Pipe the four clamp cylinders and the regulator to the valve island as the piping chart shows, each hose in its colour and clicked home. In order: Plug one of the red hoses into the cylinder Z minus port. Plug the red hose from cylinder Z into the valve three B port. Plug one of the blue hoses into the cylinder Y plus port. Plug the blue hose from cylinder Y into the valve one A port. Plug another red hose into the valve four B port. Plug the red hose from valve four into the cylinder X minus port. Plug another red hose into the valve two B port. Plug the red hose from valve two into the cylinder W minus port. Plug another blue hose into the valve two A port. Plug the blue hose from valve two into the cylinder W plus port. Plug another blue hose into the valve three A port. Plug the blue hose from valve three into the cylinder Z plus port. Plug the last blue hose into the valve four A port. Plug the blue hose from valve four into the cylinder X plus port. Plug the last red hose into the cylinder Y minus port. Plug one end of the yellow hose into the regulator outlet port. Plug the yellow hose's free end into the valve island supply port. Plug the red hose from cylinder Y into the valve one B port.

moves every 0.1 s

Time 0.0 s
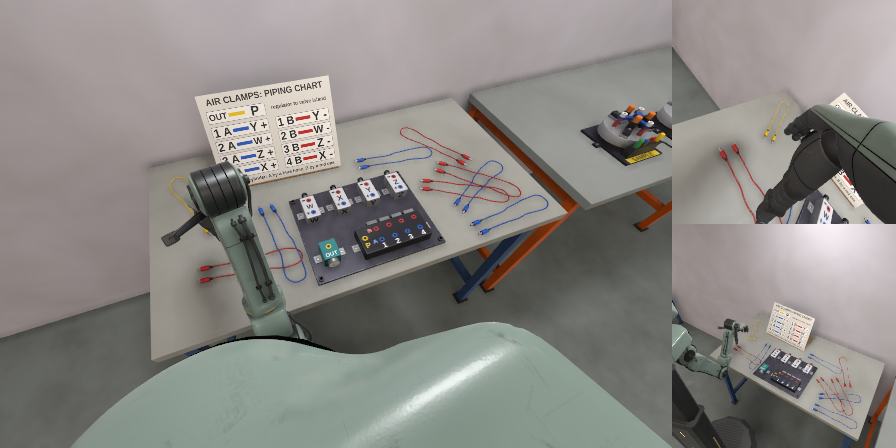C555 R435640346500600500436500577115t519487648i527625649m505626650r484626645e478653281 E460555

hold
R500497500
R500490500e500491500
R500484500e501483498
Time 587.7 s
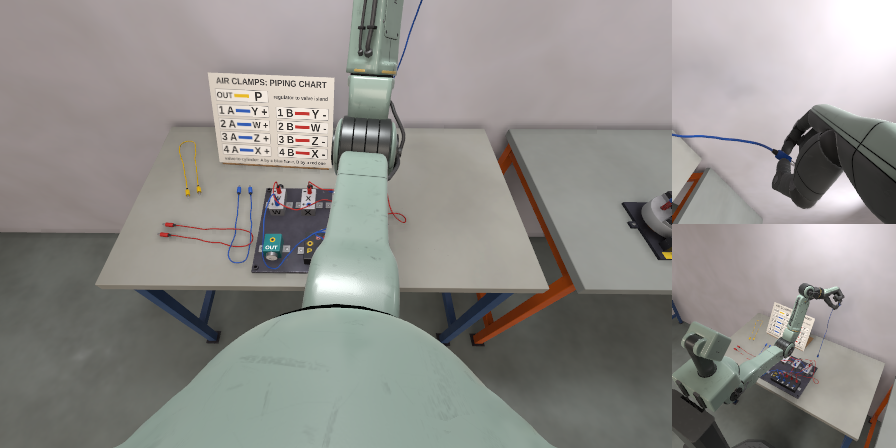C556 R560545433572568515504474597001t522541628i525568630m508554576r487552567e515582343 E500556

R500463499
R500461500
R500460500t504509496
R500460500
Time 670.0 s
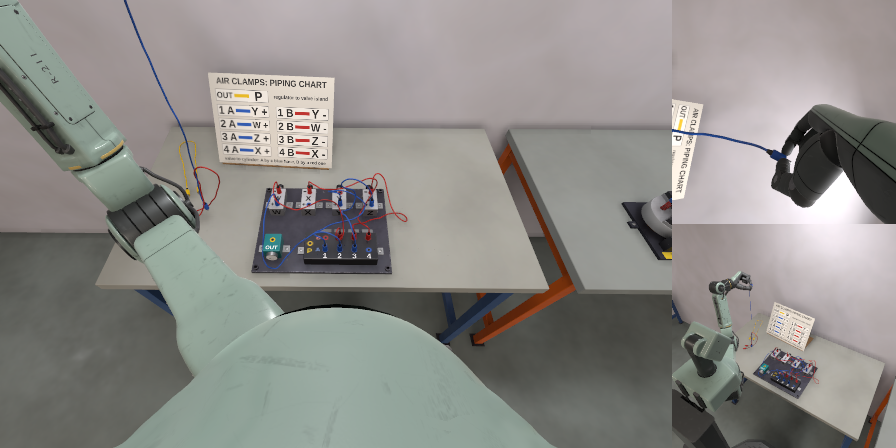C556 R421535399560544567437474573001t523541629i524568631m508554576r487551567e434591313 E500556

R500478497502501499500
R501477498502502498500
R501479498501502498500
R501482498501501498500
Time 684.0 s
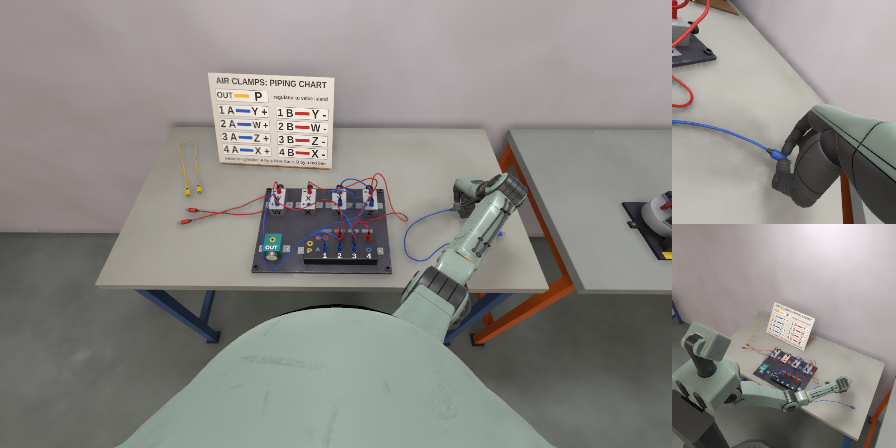C556 R603692396511599501494500600000t523542629i525568631m508554575r487551567e549633299 E500556

R512516501
R510516500i501494496m500500501
R506511500t500507497i501493496
R502507500t501508496i502492495
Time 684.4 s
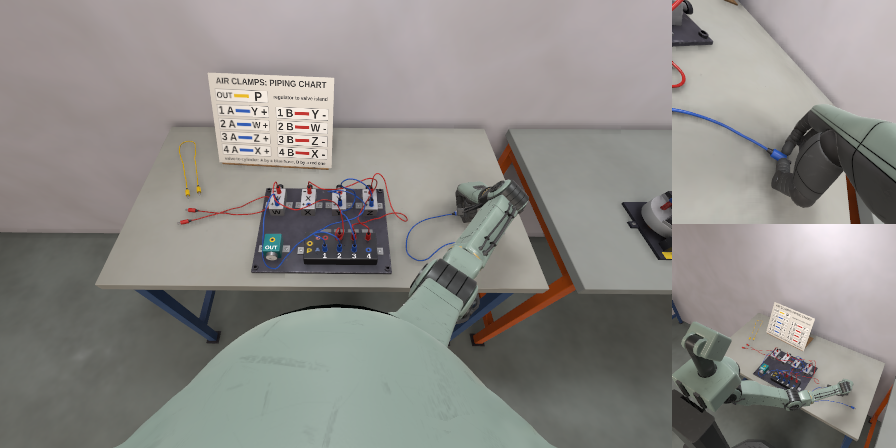C556 R607698396510599500494500600000t523542629i524568631m508554576r487551567e552629301 E500556

R501503500t500507497i501493496
R500501500t501505498i501495497
R500501500
hold
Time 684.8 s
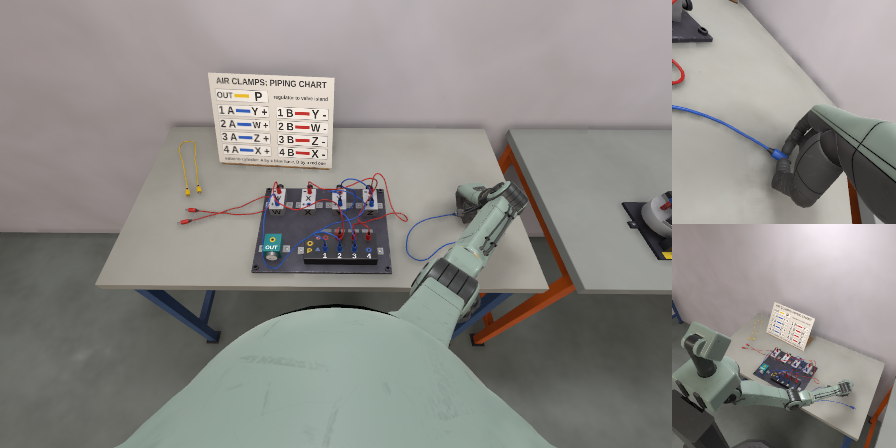C556 R608699396511599501494500600000t523542629i524568631m508554576r487551567e553629302 E500556

hold
Rt500503499i501496498
Rt500501500i500499500
Rt500499500i500501500
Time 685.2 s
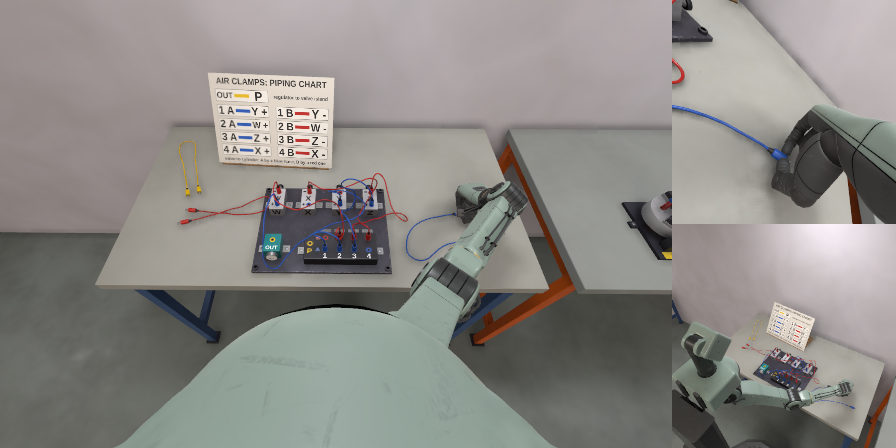C556 R607699396511599501494500600000t523542629i525568631m508554576r487551567e553629302 E500556

hold
Rt500499500i500501500
Rt500498500i500501500
Rt500496500i499504500
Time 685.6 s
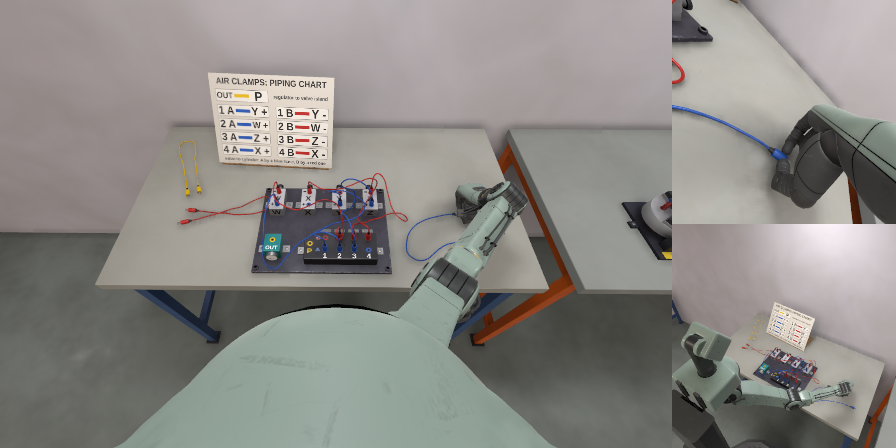C556 R607699396511599501494500600002t523541629i524570631m508554576r487551567e553629301 E500556

Rt500492500i499509499m500499504r500499504
Rt500493501m500498508r500498506
Rt499496500m500498509r500499508
Rm499499508r500499507
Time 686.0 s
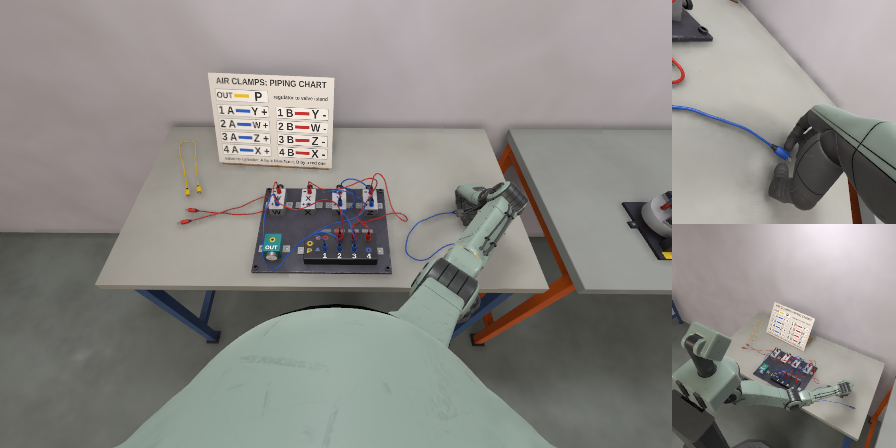C556 R607699396511599501494500600013t523533629i523578630m508552583r487550573e553629301 E500556

Rm499500506r500499506
Rr500499504
hold
Rr500500501
Rr500500501
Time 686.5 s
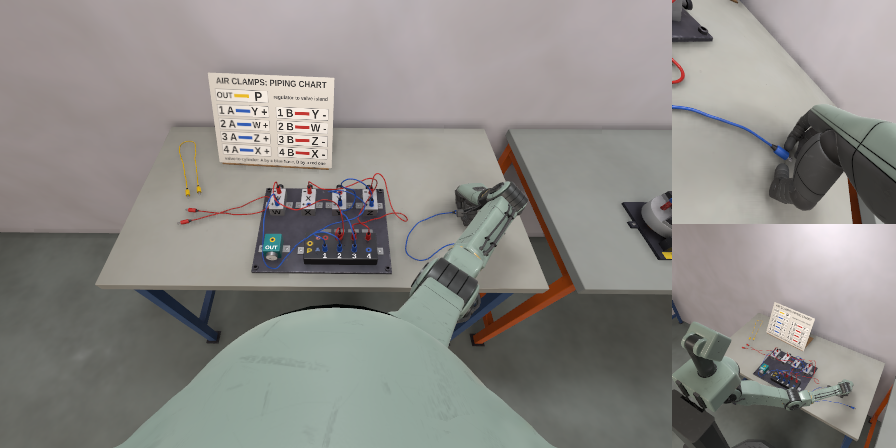C556 R607699396511599501494500600013t522533629i523579630m508552589r487549579e553629301 E500556

R500498500
R500494500
R501489500
R503482500
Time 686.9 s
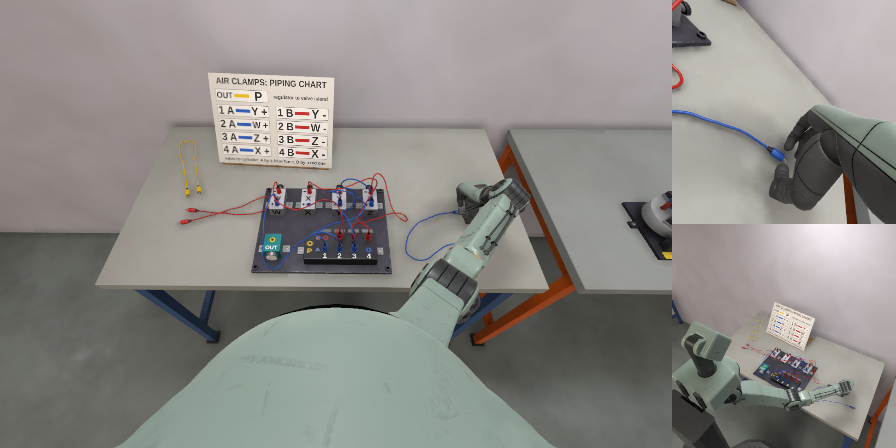C556 R608695396511599501494500600013t522533629i523579630m508552589r487549580e552629301 E500556

R506477500
R510475501
R511476501
R508483501500500501500
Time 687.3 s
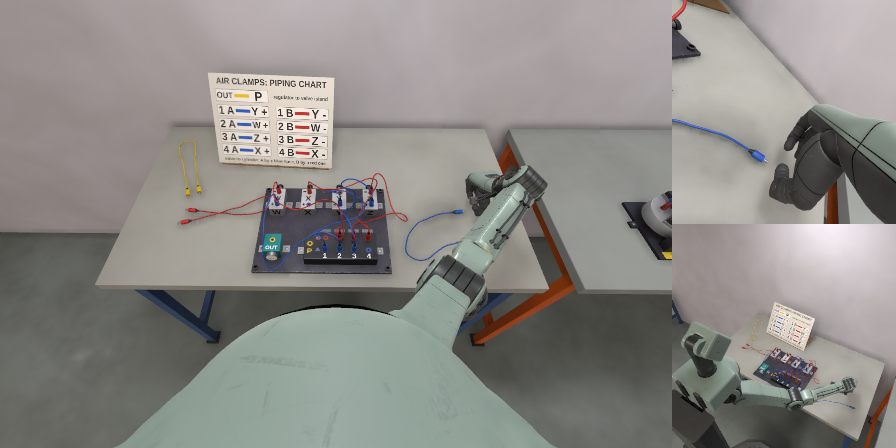C556 R612685397511599501494500600013t522533629i523579630m508552589r487549580e555627302 E500556

R505490500
R503495500
R501498500
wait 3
Rt500499502i499502503
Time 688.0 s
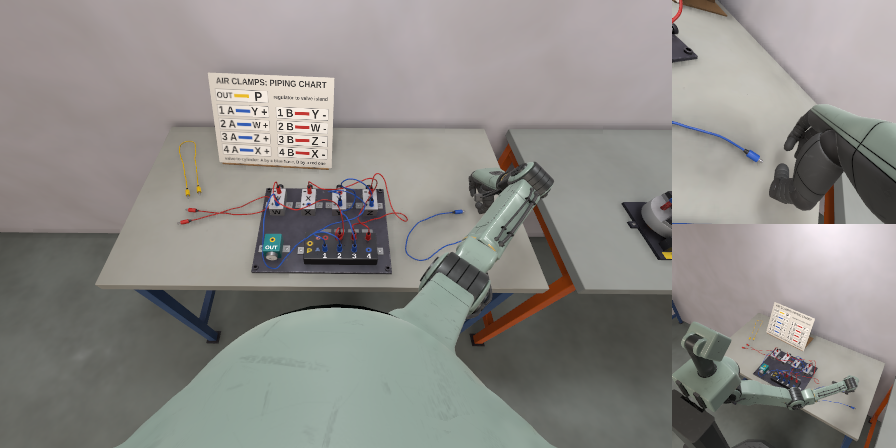C556 R613683397510599501494500600013t522533629i523579630m508552589r487549580e556625302 E500556

Rt501491511i497512513
Rt501474519i496529519m500500501
Rt501463517i497539514
Rt500466508i499532504
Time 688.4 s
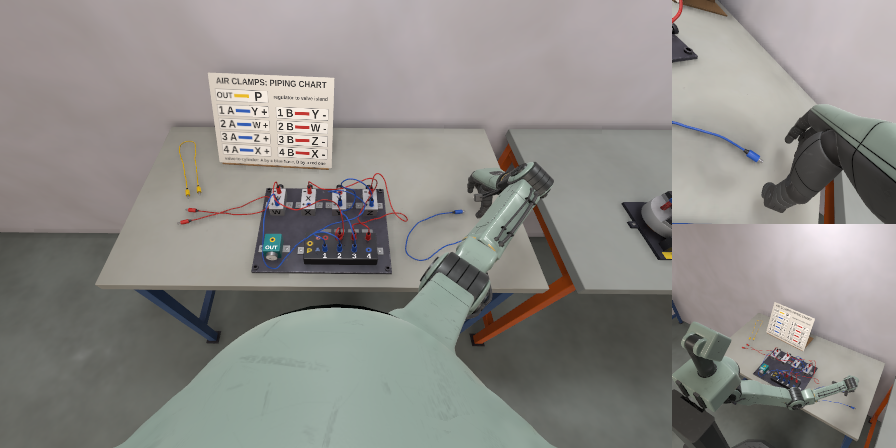C556 R613683397510599501494500600062t523503649i519615650m508552590r487549580e556625302 E500556

Rt498479501i501517499
Rt497490499
Rt497496499
hold
Rt499502501i499494502
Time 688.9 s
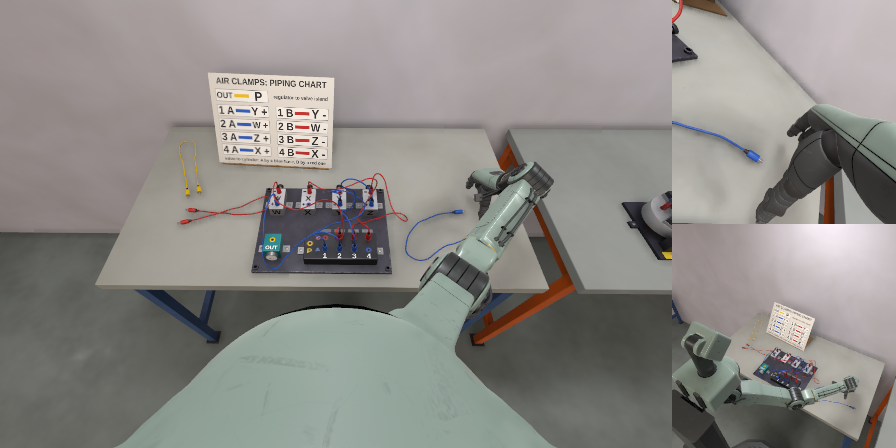C556 R613683397510599501494500600082t520487648i520625648m508552590r487549580e556625302 E500556

R498498500500500498500t500506501i500491501
R496496500501499496500t500509501i500488501
R493494501501498494500t500510500i500489500
R491492502501498492500t500510500i500490500
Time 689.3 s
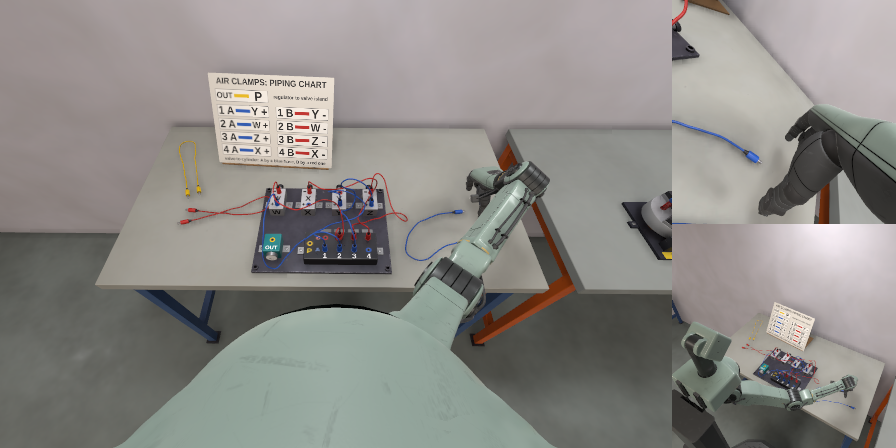C556 R612681397516599502493499600066t519497649i520612650m508552590r487549580e553629301 E500556

R490491502502499491500t500510500i500490500
R490491501502499491500t500511500i500489500
R492492501501498493500t500512500i500489500
R494494501501499495500t500511500i500489500
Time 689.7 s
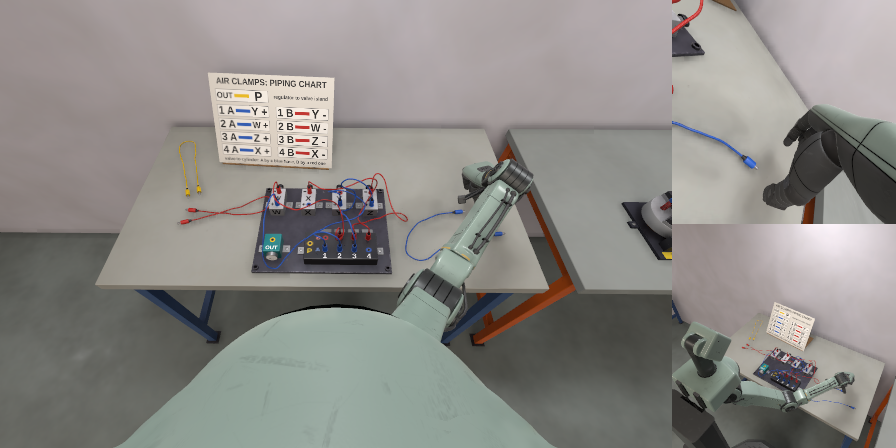C556 R608677398528596505490497599047t519510649i520599650m508552590r487549580e547635299 E500556

Rt500511500i500489500
R499500500500500499500t500510500i500489500
Rt500510500i500489500
Rt500510500i501488500
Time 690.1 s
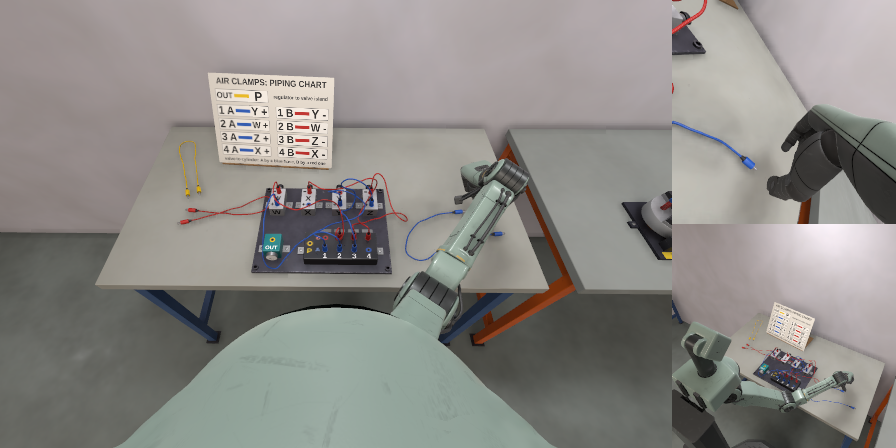C556 R607677398531595506490497599027t519522649i520586650m508552590r487549580e545636298 E500556

Rt500510500i500495500
Rt500510500i500495500
Rt500502499i500495499m500500499
Rt500499500i500499500m500501500
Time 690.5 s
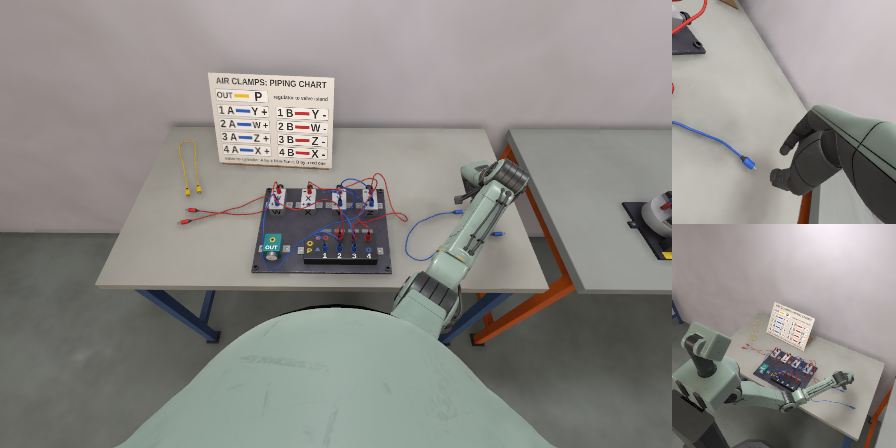C556 R607677398531595506490497599013t519533649i520578650m508552590r487549580e545636298 E500556

Rt500501500i500499500
R499502500500500498500t500503500i500498500
R498504500500500494500t501511497i501489497m500500497r500500497
R495509500501500489500t500501500i500499500m500499500r499500500
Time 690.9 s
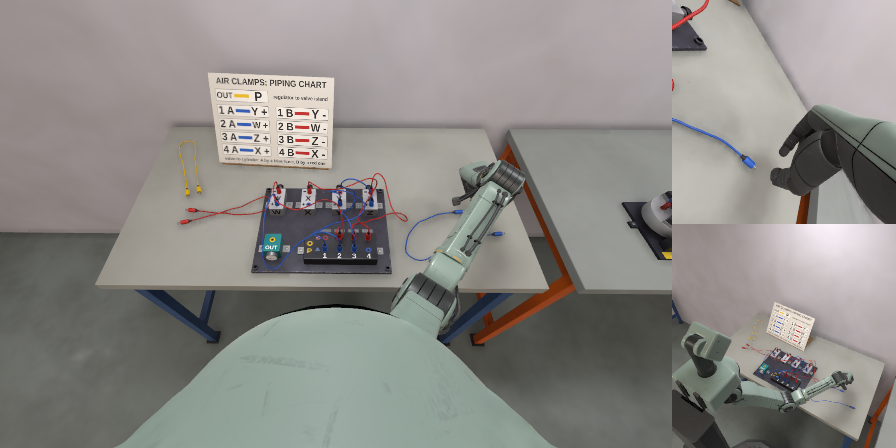C556 R607678398535594506490498599009t519535648i521574649m508553589r487549579e544637297 E500556

R492513499502500484500t500502500i500498500r499500500
R490518499502500480500t501507499i501495499m500500498r500500499
R490520499502501476500t500499501i500504501m500501501r501500501
R490522499502501475500i499505501
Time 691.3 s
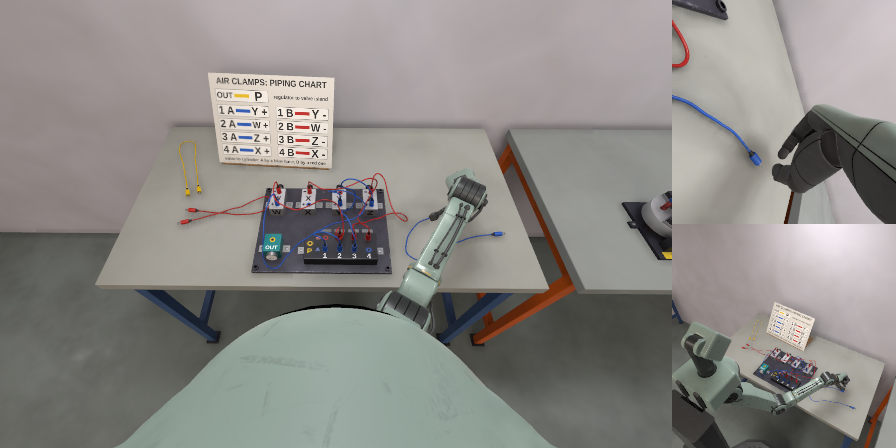C556 R605683398556582508490498599001t520540647i522570649m508552588r486549578e532646291 E500556

R490522499502500476500m500500502
R492521499502500480500
R494519500502500483500
R497517500502500488500
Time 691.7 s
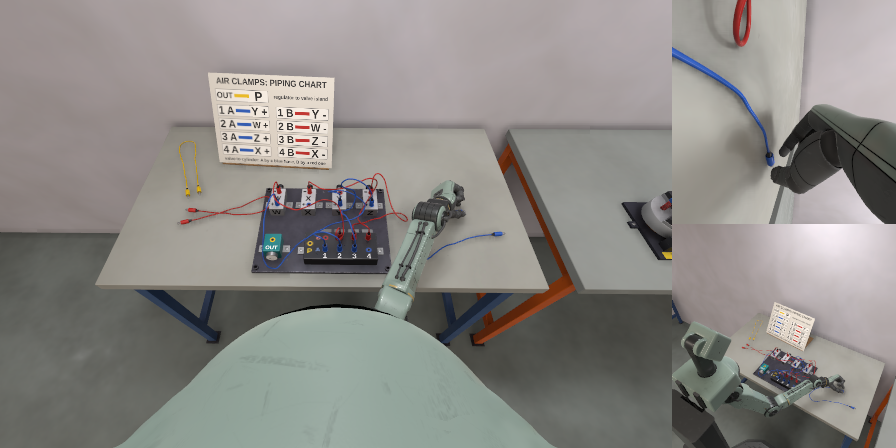C556 R602692397581557509490498599010t519535649i521576650m508553590r487548580e524651285 E500556

R498514500501500493500
R499509500500500495500
R499506500
R499504500500500499500
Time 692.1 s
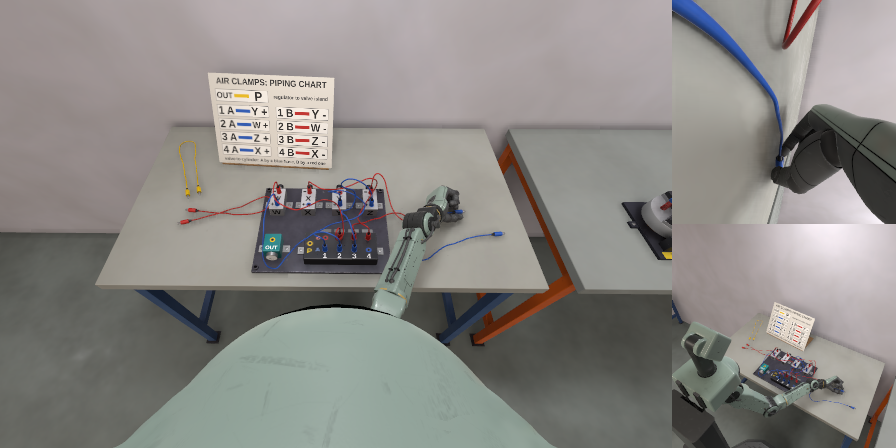C556 R602696397586550510490498599010t519535649i521576650m508553590r487548580e522652285 E500556

Rt501500500i500501500
hold
hold
Rt501502500i500500501
Rt501506500i501496500
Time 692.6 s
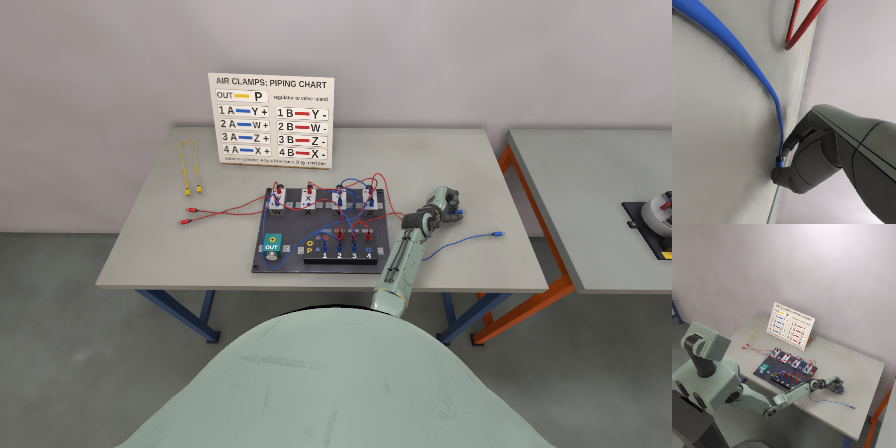C556 R602696398586550510490498599009t519536649i521576650m508553589r487548580e522652285 E500556

Ri501495500
Rt501506500i501493500
Rt501505500
Rt500505500i501492500
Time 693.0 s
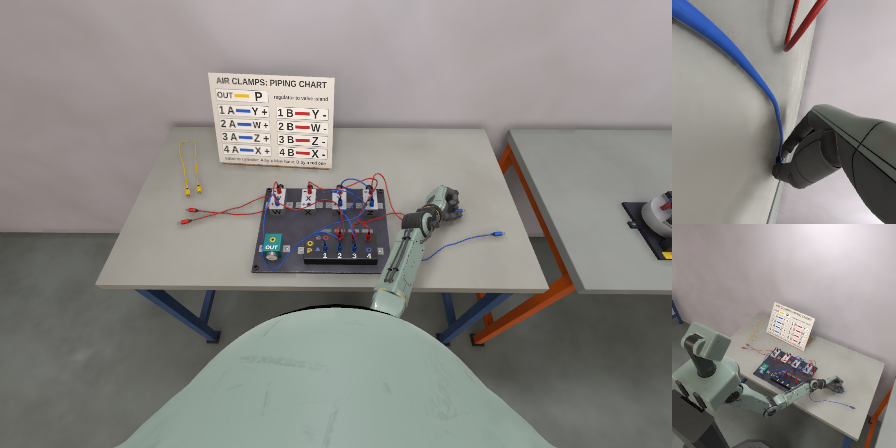C556 R602696398586550510490497599002t519542649i521573651m508552589r487548580e522652285 E500556

Rt500501500i501494499
Rt501507497i502489496m500500499r500500499
Rt502514495i503482493m500500496r500500496
Rt503521492i504476490
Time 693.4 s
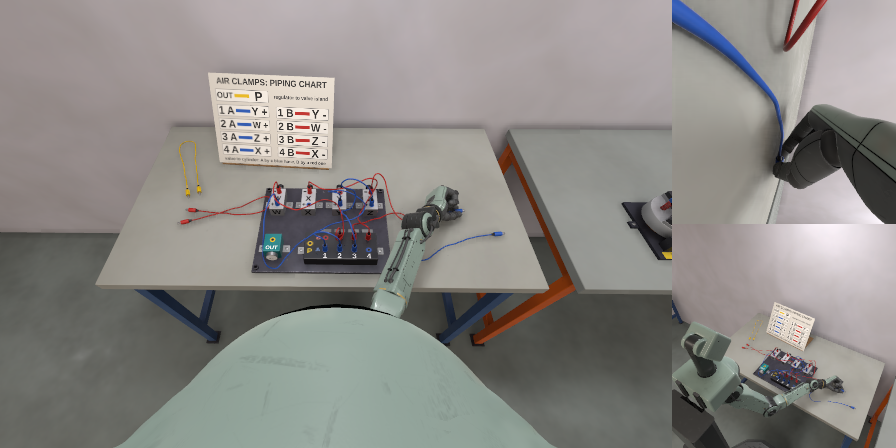C556 R602696398586550510490497599000t519543648i521571651m508553587r487549578e522652285 E500556

Ri504477491m500500496r500500496
Rm500500496r500500497
Rm500500496r500500497
R501500498m500500496r500500497
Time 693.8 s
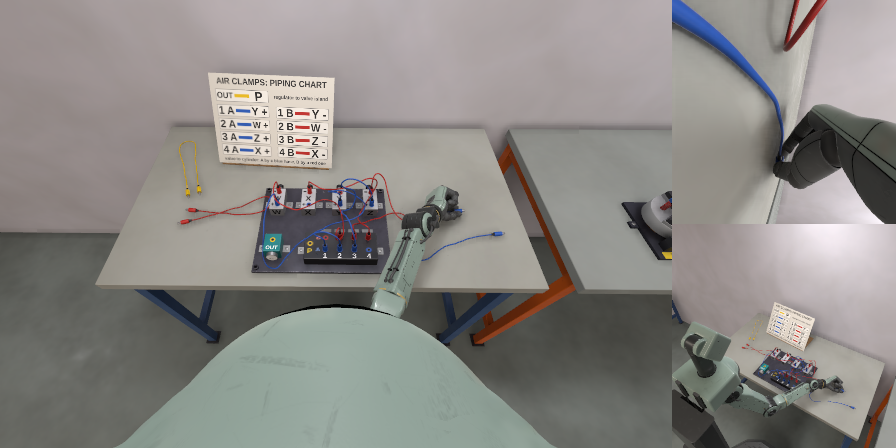C556 R602696398586550510490497599000t519544648i521570651m508553583r487549574e522652285 E500556

R501496498m500500496r500500497
R501487499t502517494i504479492r500501497
R500479500t502511497i503485495m500500497r500501497
R499482500t501508498i502489497m500500497r500501497
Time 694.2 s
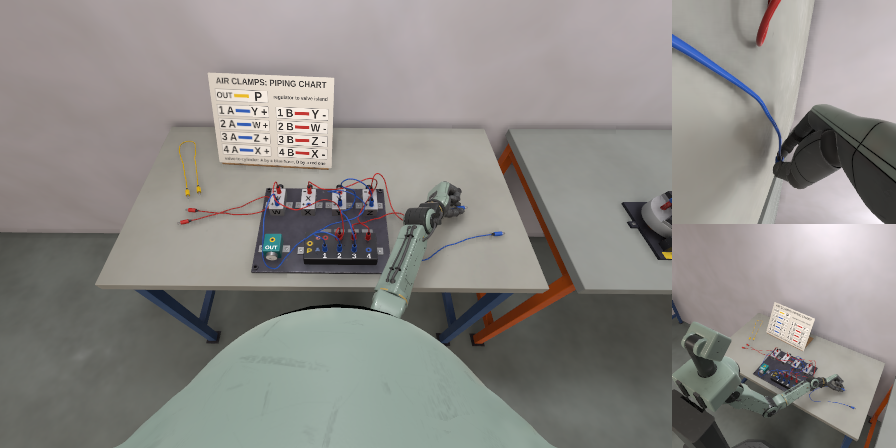C556 R602690397586550510490498599000t519543648i522570651m508553578r487550570e522652284 E500556

R500488500500500500500m500501497r499501498
R500493500r499501498
Rt502509497r499502499
R500500500
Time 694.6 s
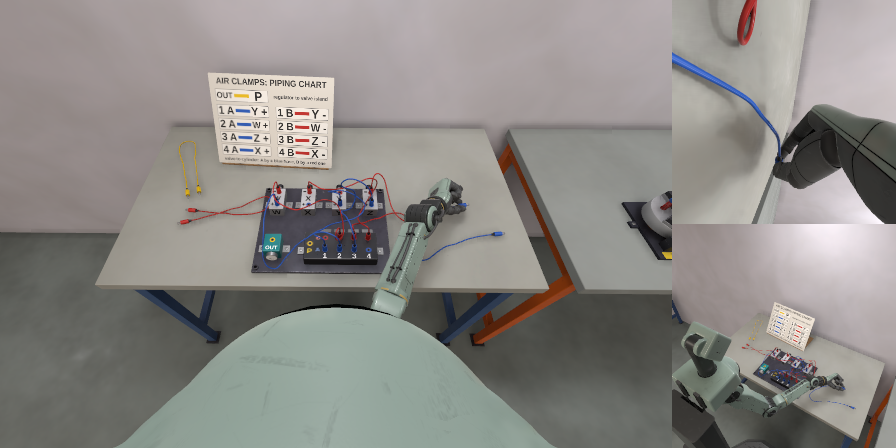C556 R602687397586550510490498599000t519543649i522570651m508554576r486551567e522652284 E500556

hold
hold
R499497500
R499495499500502501500
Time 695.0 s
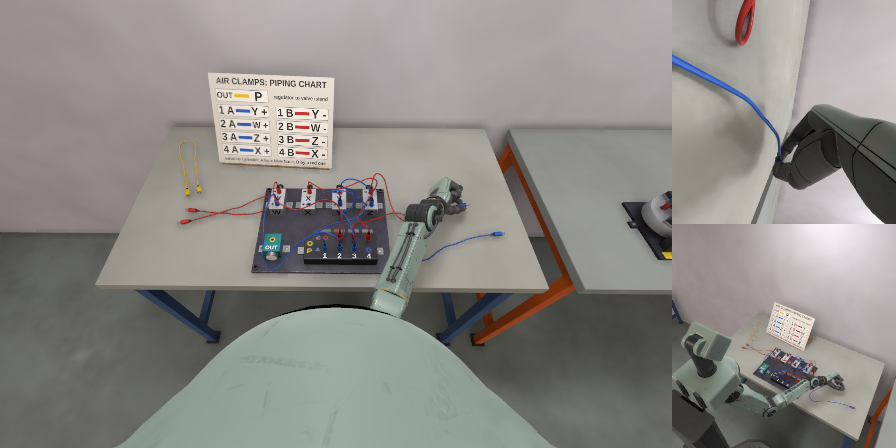C556 R602687397586550510490498599000t519542648i522570651m508554576r486552567e522652284 E500556

R498491498500503501500
R496487498500504502500
R494483497501505503500
R494480496501507503500
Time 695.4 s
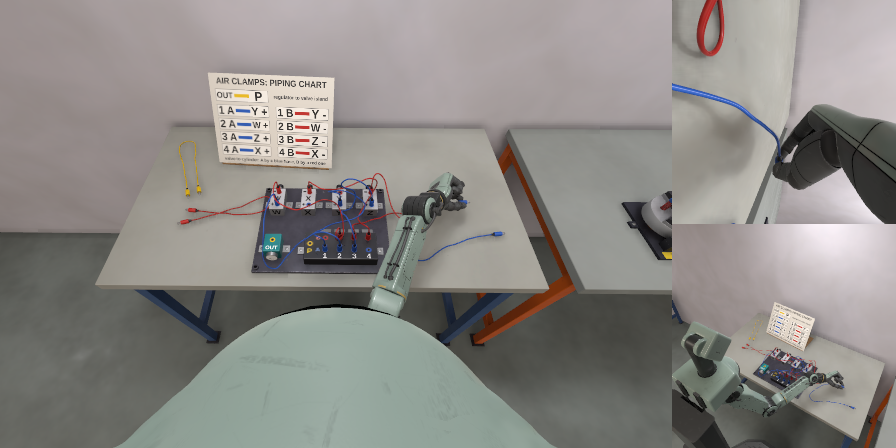C556 R600680396585553504497497600000t519542648i522570651m508554576r486552567e521652284 E500556

R492478495500509504500
R489475494500510506500t502511497i501489496
R487475492501512507500t503513496i502486495
R486476491501513508500t502515496i502485495
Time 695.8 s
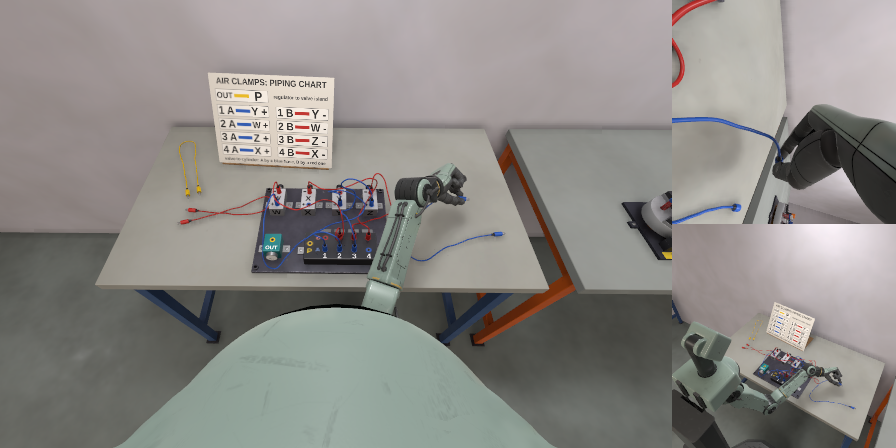C556 R594670392579561492514496599000t520542648i522570651m508554576r486552567e519652287 E500556

R485478490501514509500t503517495i503483494
R484480489502515511500t503519494i503481493
R483482487503515512500t503520493i504479492
R481482486504516512500
